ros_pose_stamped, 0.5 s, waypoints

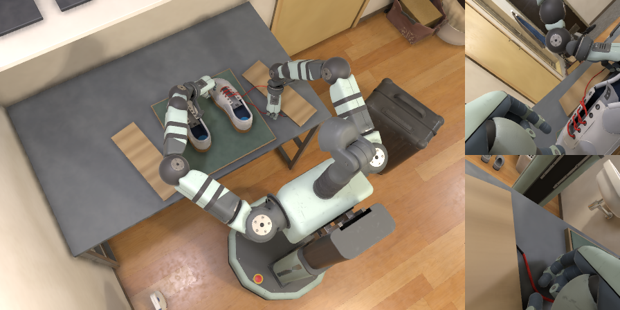R 467 -166 759, 9 -7 -99, -81 57 -11, 3, tips 15 28 90, 15 51 91, 5 36 62, -8 34 56. L 597 63 928, 5 -29 -95, -27 92 -30, 9, tips 13 -24 104, 13 -55 105, 5 -37 63, -8 -34 56. Base. Camera -35 455 2260, 26 -23 -94, -52 -85 6
right_pose: {position: {x: 0.4671, y: -0.1656, z: 0.7587}, orientation: {x: -0.460, y: 0.886, z: -0.049, w: 0.024}}
right_gripper: {position: 0.0034}
right_thumb: {thumb_x: 0.0146, thumb_y: 0.0277, thumb_z: 0.0904}
right_index: {index_x: 0.0154, index_y: 0.0511, index_z: 0.0912}
right_middle: {middle_x: 0.0050, middle_y: 0.0363, middle_z: 0.0625}
right_ring: {ring_x: -0.0082, ring_y: 0.0339, ring_z: 0.0555}
left_pose: {position: {x: 0.5969, y: 0.0628, z: 0.9277}, orientation: {x: -0.139, y: 0.979, z: -0.150, w: 0.006}}
left_gripper: {position: 0.0093}
left_thumb: {thumb_x: 0.0127, thumb_y: -0.0238, thumb_z: 0.1044}
left_index: {index_x: 0.0127, index_y: -0.0548, index_z: 0.1050}
left_middle: {middle_x: 0.0052, middle_y: -0.0366, middle_z: 0.0625}
left_ring: {ring_x: -0.0083, ring_y: -0.0335, ring_z: 0.0557}
base: {forward: 0.0000, left: 0.0000, turn_left: 0.000}

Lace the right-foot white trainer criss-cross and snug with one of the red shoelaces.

right_pose: {position: {x: 0.4676, y: -0.1659, z: 0.7556}, orientation: {x: -0.460, y: 0.886, z: -0.050, w: 0.024}}
right_gripper: {position: 0.0000}
right_thumb: {thumb_x: 0.0146, thumb_y: 0.0327, thumb_z: 0.0904}
right_index: {index_x: 0.0152, index_y: 0.0463, index_z: 0.0918}
right_middle: {middle_x: 0.0057, middle_y: 0.0365, middle_z: 0.0623}
right_ring: {ring_x: -0.0082, ring_y: 0.0336, ring_z: 0.0555}
left_pose: {position: {x: 0.5967, y: 0.0625, z: 0.9273}, orientation: {x: -0.139, y: 0.979, z: -0.150, w: 0.005}}
left_gripper: {position: 0.0094}
left_thumb: {thumb_x: 0.0127, thumb_y: -0.0233, thumb_z: 0.1043}
left_index: {index_x: 0.0127, index_y: -0.0555, index_z: 0.1052}
left_middle: {middle_x: 0.0051, middle_y: -0.0371, middle_z: 0.0621}
left_ring: {ring_x: -0.0084, ring_y: -0.0338, ring_z: 0.0553}
base: {forward: -0.0004, left: -0.0006, turn_left: 0.000}
